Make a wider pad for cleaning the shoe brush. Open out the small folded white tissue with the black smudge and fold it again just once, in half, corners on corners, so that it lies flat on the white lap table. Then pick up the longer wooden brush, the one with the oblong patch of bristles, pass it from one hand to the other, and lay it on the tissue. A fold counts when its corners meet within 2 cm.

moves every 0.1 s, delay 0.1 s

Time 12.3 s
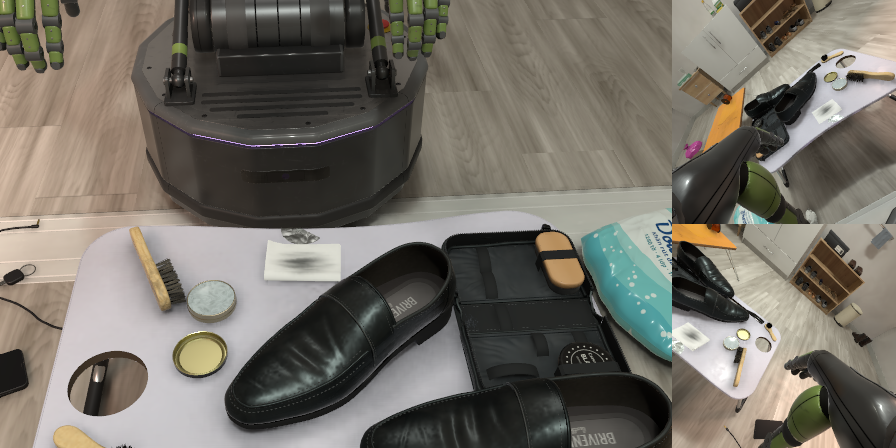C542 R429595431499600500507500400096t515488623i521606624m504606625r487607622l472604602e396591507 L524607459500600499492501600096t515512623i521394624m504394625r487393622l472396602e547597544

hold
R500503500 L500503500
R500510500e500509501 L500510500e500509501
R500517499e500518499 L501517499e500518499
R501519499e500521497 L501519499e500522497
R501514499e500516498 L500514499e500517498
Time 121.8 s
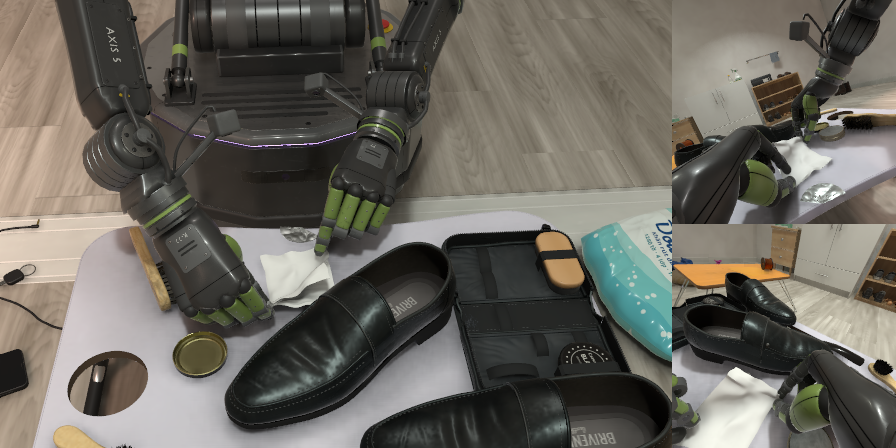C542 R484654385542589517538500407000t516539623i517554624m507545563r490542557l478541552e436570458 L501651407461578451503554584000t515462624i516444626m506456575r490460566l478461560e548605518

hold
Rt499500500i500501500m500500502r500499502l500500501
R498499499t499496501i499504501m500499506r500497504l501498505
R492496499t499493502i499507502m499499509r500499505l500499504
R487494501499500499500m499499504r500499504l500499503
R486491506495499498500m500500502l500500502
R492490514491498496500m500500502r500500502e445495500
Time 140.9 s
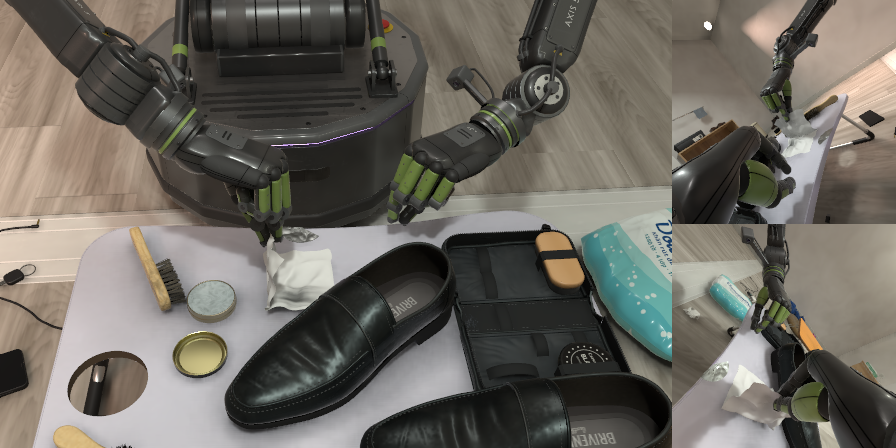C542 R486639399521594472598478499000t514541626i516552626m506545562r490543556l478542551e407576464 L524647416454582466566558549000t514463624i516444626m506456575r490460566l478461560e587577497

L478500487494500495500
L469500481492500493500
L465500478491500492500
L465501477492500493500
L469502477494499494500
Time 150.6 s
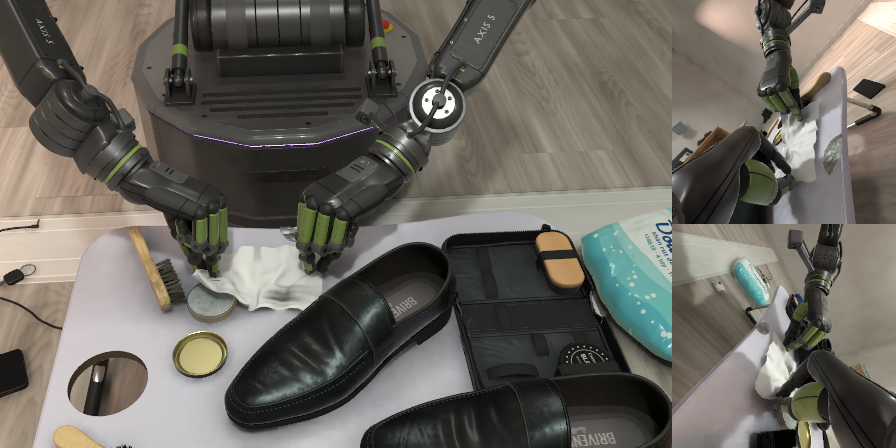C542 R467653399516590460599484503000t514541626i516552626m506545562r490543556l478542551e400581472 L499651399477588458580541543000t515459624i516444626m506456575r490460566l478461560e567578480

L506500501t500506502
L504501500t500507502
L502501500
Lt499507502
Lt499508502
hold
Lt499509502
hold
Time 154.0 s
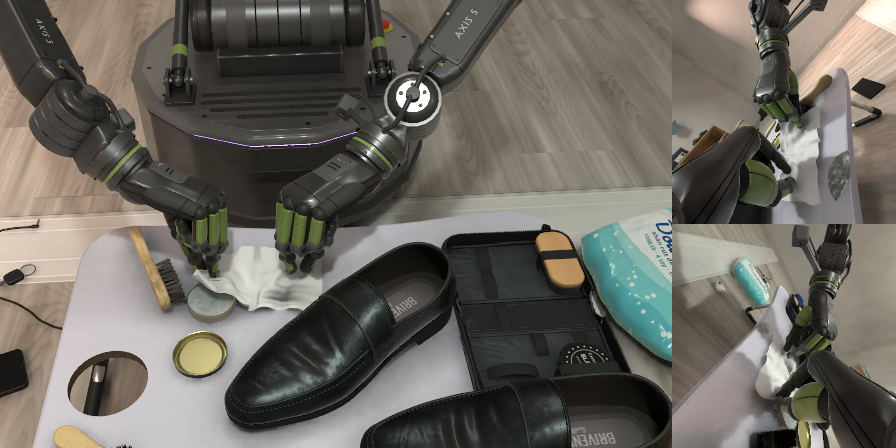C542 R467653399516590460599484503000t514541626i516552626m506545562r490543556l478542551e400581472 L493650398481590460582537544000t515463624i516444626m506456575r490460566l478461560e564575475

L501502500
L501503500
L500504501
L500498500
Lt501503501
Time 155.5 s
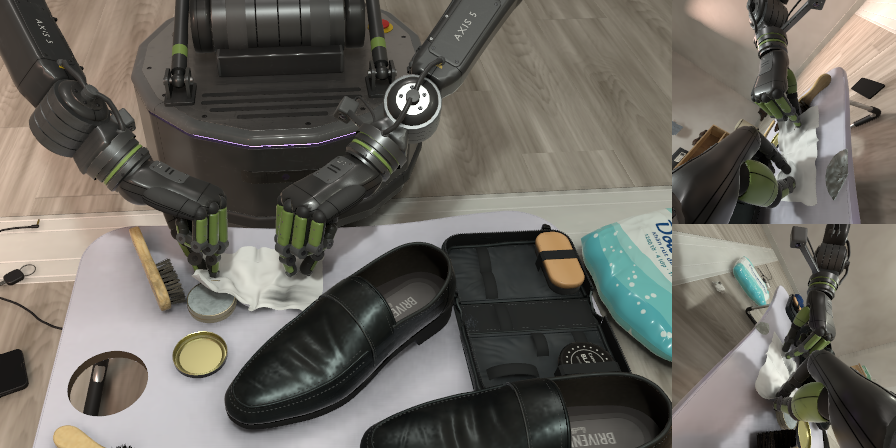C542 R467653399516590460599484503000t514541626i516552626m506545562r490543556l478542551e400581472 L493651398480589460582537544000t515462624i516444626m506456575r490460566l478461560e563576476

L500502501
hold
L502501501
L504501500
L505501500500500501500t501504501
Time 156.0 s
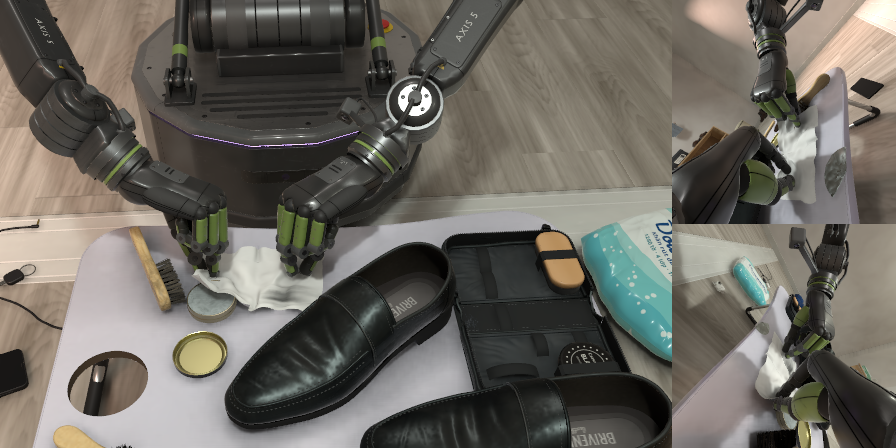C542 R467653399516590460599484503000t514541626i516552626m506545562r490543556l478542551e400581472 L494651399480589460582538543000t515460624i516444626m506456575r490460566l478461560e563576476

L506500501
L506501501t500506501
L505501501t500507501
hold
Lt499508502
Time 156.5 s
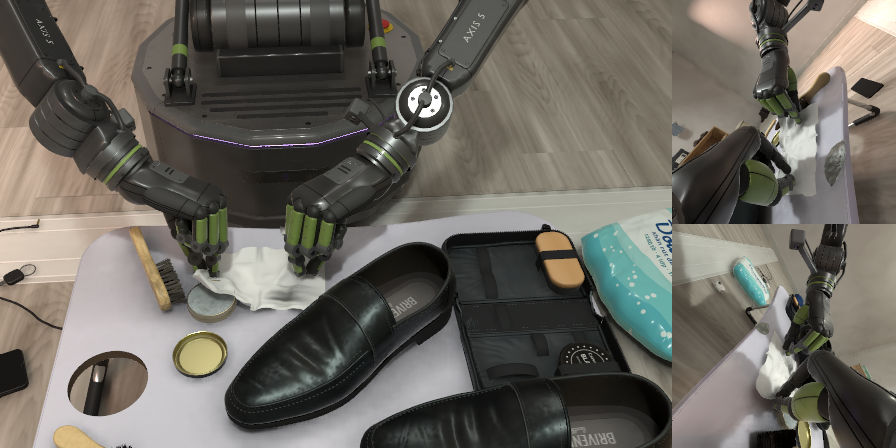C542 R467653399516590460599484503000t514541626i516552626m506545562r490543556l478542551e400581472 L496651399479589460582538543000t516460623i516444626m506456575r490460566l478461560e565577477

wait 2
Lt499508502
hold
Rt503520492i504481492m500500501l500500501
Rt502511496i502490496m500499504r500498502l500500502 Lt499508502
Rt501498498i499504500m500499506r500498506l501498507 Lt499509502
Rt501492499i499511501m500498508r500498509l501498504
Rt501491499i499510499m500499508l500499503
Rm500499504r500500504l500500502 Lt499509503
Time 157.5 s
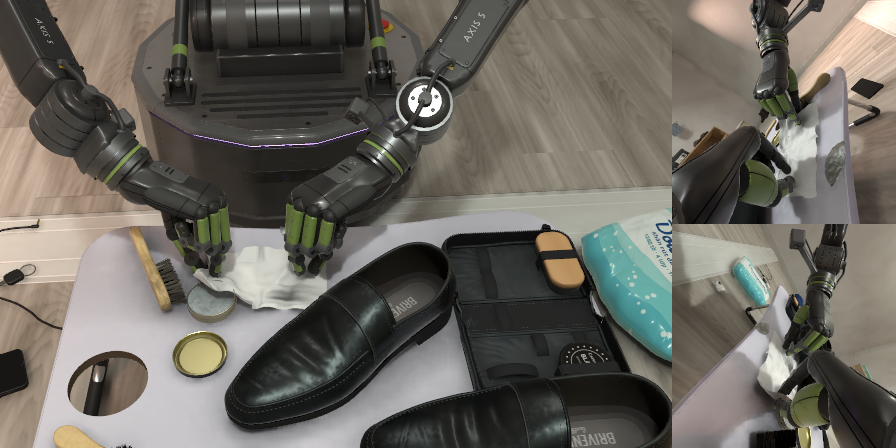C542 R467653399516590460599484503000t515539624i516556626m506543569r490540562l479540556e400581472 L496651399479589460582539543000t515462624i516444626m506456575r490460566l478461560e565577477

Rt500497500i500502499m500500502
Rm500501501l500500502 L502502500
R500497500
R499491500i500499500 Lt500509501
R499486501l501500501
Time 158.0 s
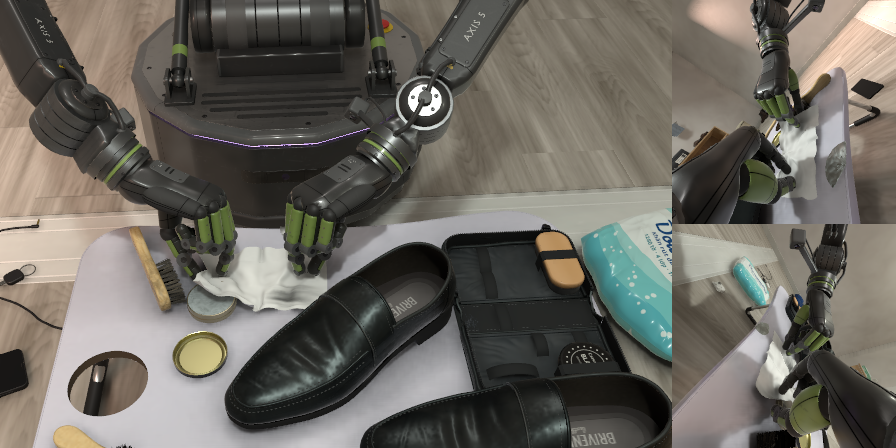C542 R467652399516590460599484504006t515532624i516562625m506544574r490540566l478540558e399581471 L496651399479589460582539543000t515462625i516444626m506456575r490460566l478461560e565576477

R499482502 Lt500510501
R500481502l500499501 Lt499510502
R500482502
R501486502
hold
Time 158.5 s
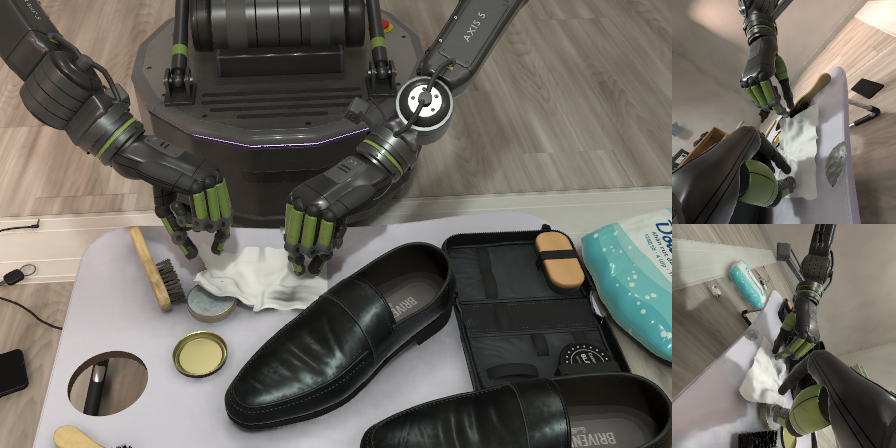C542 R466643400516590460599484503006t515532624i516561625m506544574r490540566l478539560e393576471 L496651399479589460582539543000t515463624i516444626m506456575r490460566l478461560e565576477

hold
Rl501500500
hold
L503502501
L504502501
L506502501
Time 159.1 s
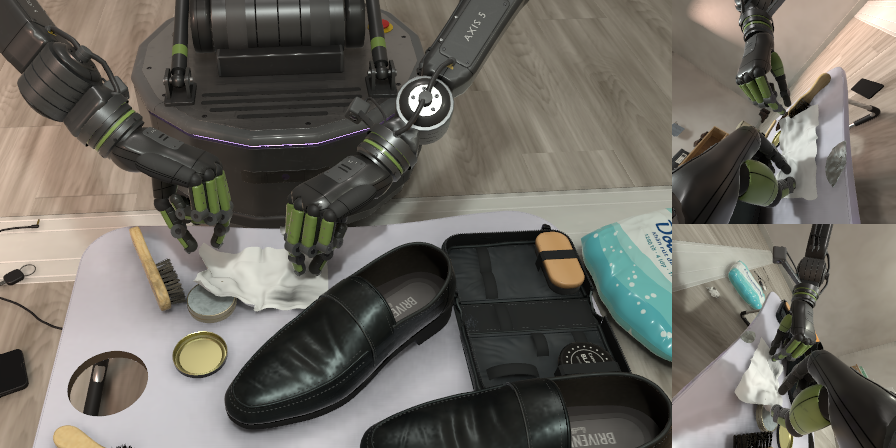C542 R467643400516590460599484503006t515532624i516561625m506544574r490540566l479539560e393576471 L496651399479589460582539543000t515463624i516444626m506456575r490460566l478461560e565576477

L508502502
L510502503
L511502503
L511502503
L510502503t500508501
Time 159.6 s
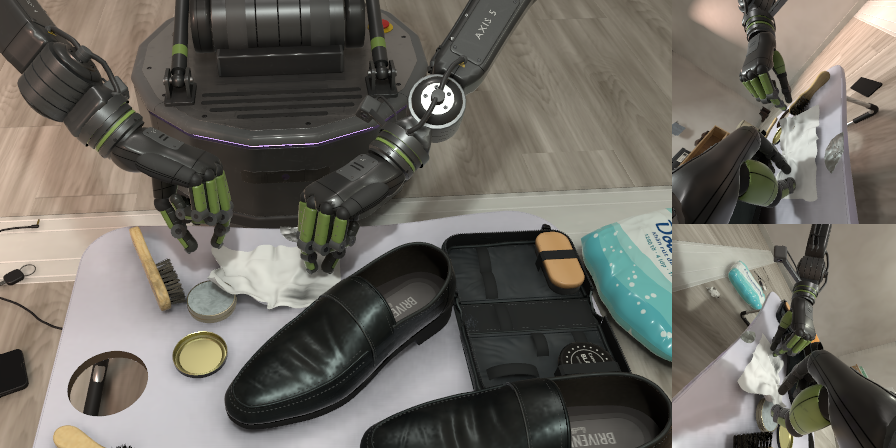C542 R467643400516590460599484503006t515532624i516561625m506544574r490540566l479539560e393576471 L500651399479589459582538543000t514464625i516444626m506456575r490460566l478461560e568576478

L509502503
L508502503t500507501
L506502502
hold
Lt501506502
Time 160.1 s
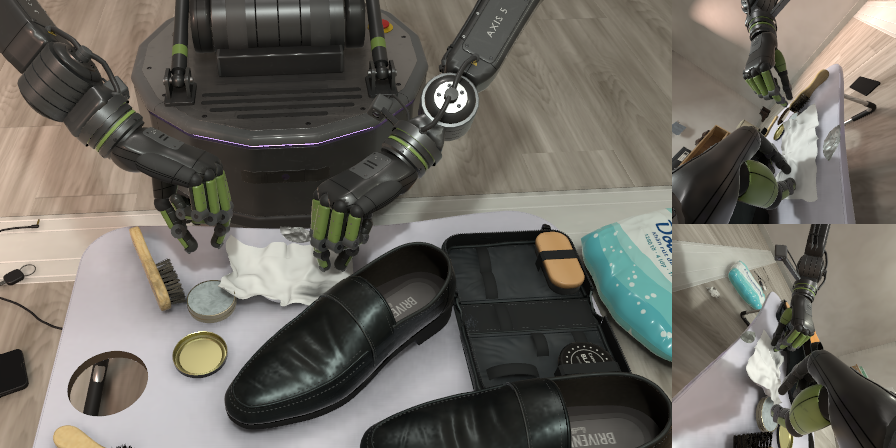C542 R467643400516590460599484503006t515532624i516561625m506544574r490540566l479539560e393576471 L503651400479589460582539543000t514464624i516444626m506456575r490460566l478461560e570576479

Lt501505502
hold
R502500501500500499500 Lt501505501
R508504502500500497500
R513508502500500496500 Lt501505501
R512511502500500495500 L501501501
R508511501500500495500
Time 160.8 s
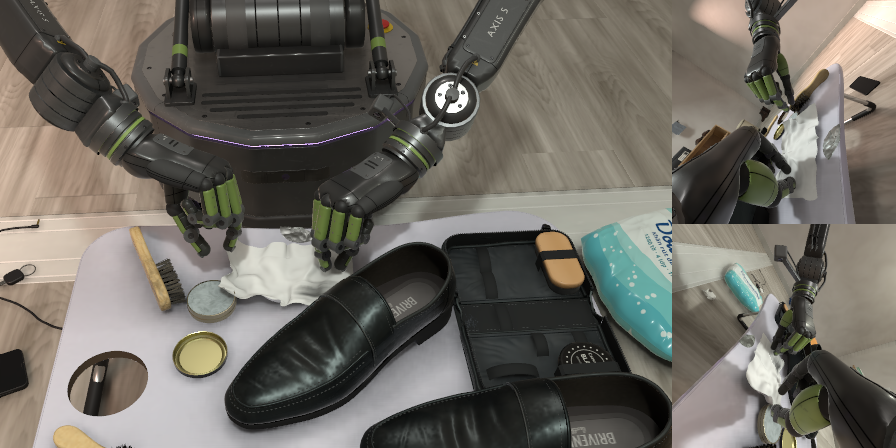C542 R471646400521589460598479503006t515532624i516561625m506544574r490540566l479539560e397580472 L503651400479589460582538543000t515463624i516444626m506456575r490460566l478461560e570576479

R506511501500500495500 Lt501505501
R505511501500500496500
R503511502500500498500 Lt501504501
R502507501500500498500
R501503500
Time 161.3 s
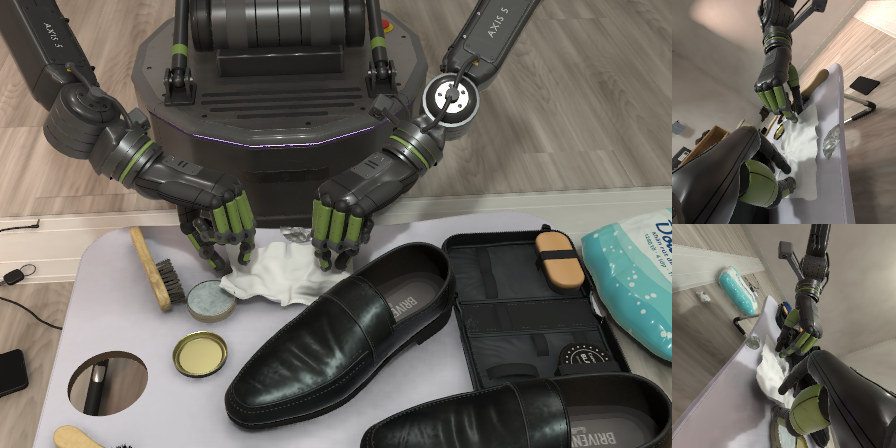C542 R473652401526588461596473504006t515532624i516561625m506544574r490540566l479539560e402584474 L503651400479589460582538543000t515463624i516444626m506456575r490460566l478461560e570576479

hold
hold
R500500500t500503500i500499500 Lt501504501
hold
R500500501t501508498i501494498m500500498r500500498l500500498 Lt501503501
Rt500504500i500497500m499500500r499500500l500501500
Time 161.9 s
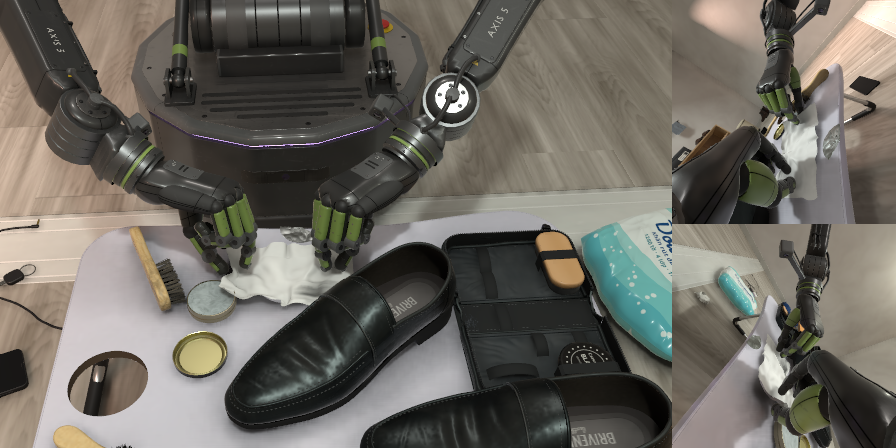C542 R474653401527588461596472503003t515534624i516561625m506544574r490540566l479539560e404585474 L503651400479589460582538543000t515463624i516444626m506456575r490460566l478461560e570576479

Rt500503500m500500501r500500501l500500501
Rm500500501l500500501
R500499500t500503501i500498501
Ri500497501
Rt500504500i501496500
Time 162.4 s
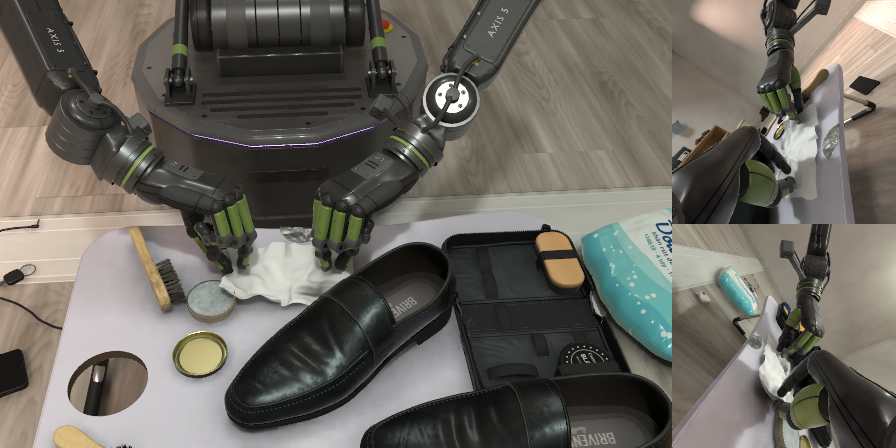C542 R474653401527588461596472503000t515539625i516557626m506544574r490540566l479539560e403585474 L503651400480589460582538543000t515462624i516444626m506456575r490460566l478461560e570576479

Ri501494499
Rt500507498i501494498r500500499l500500499
Rt501513495i502488495m500500497r500500497l500500497
Rt501520492i503482492l501500497
Rm500500497r500500497
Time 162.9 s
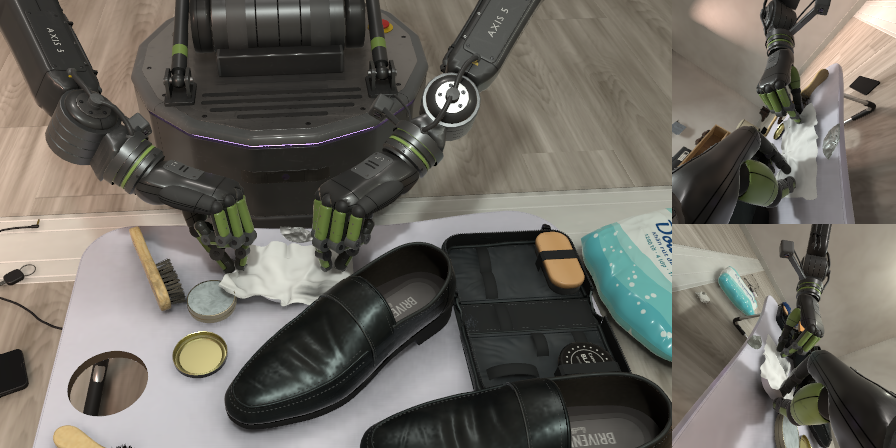C542 R474653401527588461596472503000t515542624i516555626m506544572r490540564l479539557e404585474 L503651400480589460582538543000t515462624i516444626m506456575r490460566l478461560e570576479

Rm500500497r500500497l501501497
Rm500500497
Rm500500497r500500497l500500498
Rm500500497r500500497l500500498
Rm500500497l500500498
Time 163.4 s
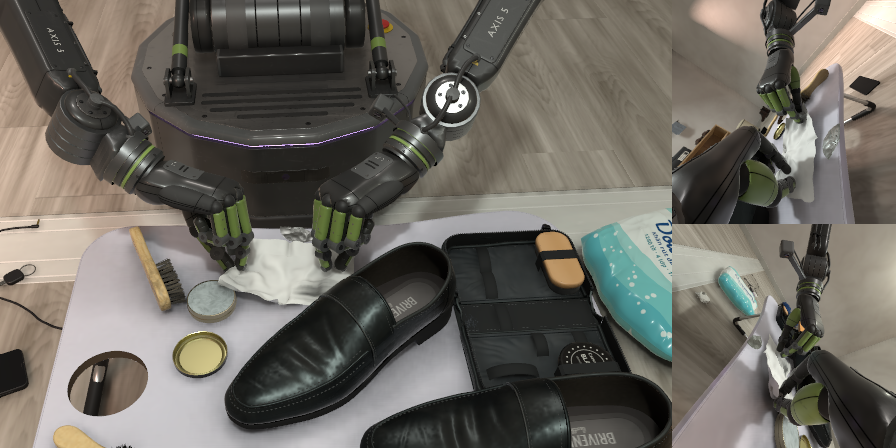C542 R474653401527588461596472503000t515542624i516555626m506544568r491540560l479540554e404585474 L503651400480589460582538543000t515462624i516444626m506456575r490460566l478461560e570576479

Rm500500497r499501497l500501498
Rm500500497
R498499500l500501499
R495500500m500501498r500501499l500501499
R493500500 Lt501503501
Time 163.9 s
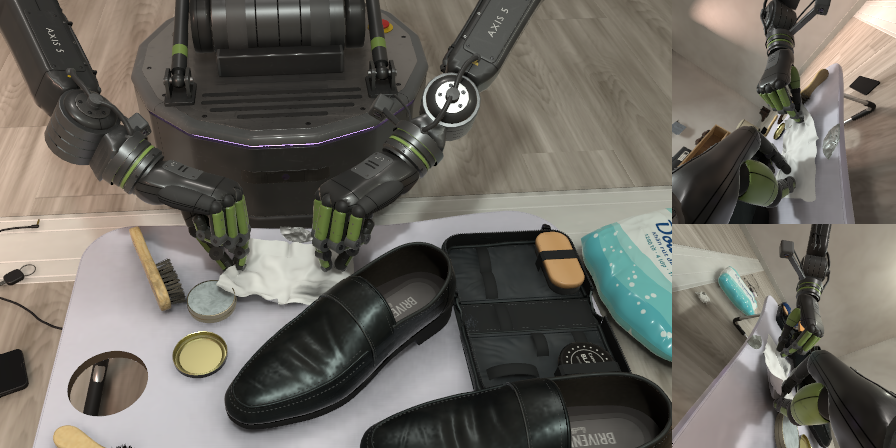C542 R473653401527588461596472503000t514542624i516555626m506544564r490541557l478541552e403585474 L503651400480589460582538543000t515462624i516444626m506456575r490460566l478461560e570576479

R493500499r500502499
R494500499
R495500500
R495500500
R496499500
